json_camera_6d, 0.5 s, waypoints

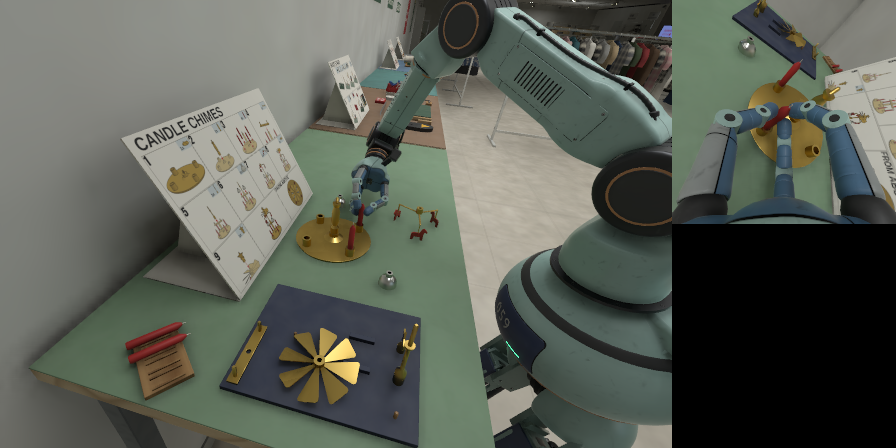R 55 -36 720, -29 78 -55, -96 -27 12, 11, tips 0 -16 146, 13 6 146, -9 6 145. Base. Camera 423, 8 -83 -55
{"arm": {"position": [0.055, -0.036, 0.720], "rotation": [0.059, -0.562, -0.825, -0.955, -0.272, 0.118], "gripper": 0.011, "thumb": [0.000, -0.016, 0.146], "index": [0.013, 0.006, 0.146], "middle": [-0.009, 0.006, 0.145]}, "base": [0.000, 0.000, 0.000]}

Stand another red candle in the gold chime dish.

{"arm": {"position": [0.056, -0.037, 0.719], "rotation": [0.059, -0.562, -0.825, -0.955, -0.273, 0.117], "gripper": 0.028, "thumb": [0.000, -0.024, 0.146], "index": [0.020, 0.011, 0.146], "middle": [-0.019, 0.011, 0.145]}, "base": [0.000, 0.000, 0.000]}
